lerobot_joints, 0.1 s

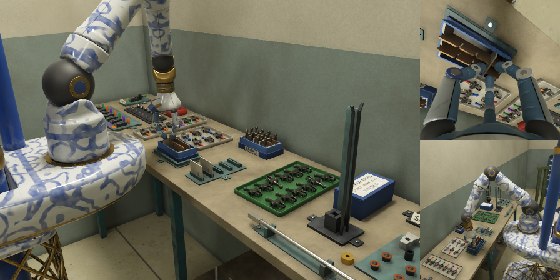R joints -9 42 28 112 -36 36 -28, 424 216 70, 0 -4 -100, 1 100 -4, 20, tips 0 -17 147, 16 9 147, -16 8 146. Torso joints 523. Base. Camera -178 -898 539, 53 77 -37, 81 -58 -4
{"j1.pos": -9.4, "j2.pos": 41.9, "j3.pos": 27.7, "j4.pos": 112.2, "j5.pos": -35.5, "j6.pos": 36.0, "j7.pos": -28.5, "grip.pos": 14, "thumb_x.pos": 0.0, "thumb_y.pos": -17.5, "thumb_z.pos": 146.8, "index_x.pos": 16.4, "index_y.pos": 9.4, "index_z.pos": 147.3, "middle_x.pos": -15.7, "middle_y.pos": 8.0, "middle_z.pos": 146.0, "t1.pos": 523.4, "forward.pos": 0.0, "left.pos": 0.0, "turn_left.pos": 0.0}

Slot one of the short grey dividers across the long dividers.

{"j1.pos": -8.1, "j2.pos": 40.0, "j3.pos": 28.1, "j4.pos": 113.1, "j5.pos": -33.8, "j6.pos": 36.6, "j7.pos": -27.6, "grip.pos": 17, "thumb_x.pos": 0.0, "thumb_y.pos": -17.8, "thumb_z.pos": 147.0, "index_x.pos": 15.3, "index_y.pos": 8.9, "index_z.pos": 147.1, "middle_x.pos": -20.3, "middle_y.pos": 11.8, "middle_z.pos": 148.3, "t1.pos": 523.4, "forward.pos": 0.1, "left.pos": 0.2, "turn_left.pos": 0.0}
